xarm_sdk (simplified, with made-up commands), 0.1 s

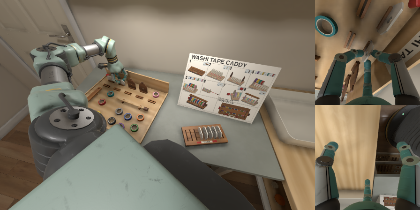R 303 -469 151, 0 0 -100, 0 100 0, 142, tips 0 -82 147, 71 41 147, -71 41 147. L 393 668 56, 7 2 -100, 21 98 4, 22, tips 0 19 147, 16 -9 146, -16 -9 146. Base. Head 42 52. Camera 80 51 593, 46 41 -79, 66 -75 0
right.set_servo_cartesian([303.3, -468.5, 151.1, 180.0, -0.1, -180.0])
right.set_gripper_position(850)
right.move_thumb(0.0, -81.8, 146.7)
right.move_index(70.7, 40.8, 146.7)
right.move_middle(-70.7, 40.8, 146.7)
left.set_servo_cartesian([393.0, 667.9, 56.4, 177.7, 3.6, 167.5])
left.set_gripper_position(130)
left.move_thumb(0.0, 18.9, 146.9)
left.move_index(16.4, -9.3, 146.3)
left.move_middle(-16.4, -9.3, 146.4)
base.move(0.0, 0.0, 0.0)
head.move(41.6, 51.6)

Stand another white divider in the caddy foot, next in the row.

right.set_servo_cartesian([303.2, -468.5, 151.2, 180.0, -0.1, -180.0])
left.set_servo_cartesian([392.9, 668.0, 56.4, 177.7, 3.6, 167.5])
left.set_gripper_position(69)
left.move_thumb(0.0, 15.0, 146.4)
left.move_index(9.2, -5.1, 144.9)
left.move_middle(-13.5, -7.3, 146.4)
head.move(41.5, 51.5)
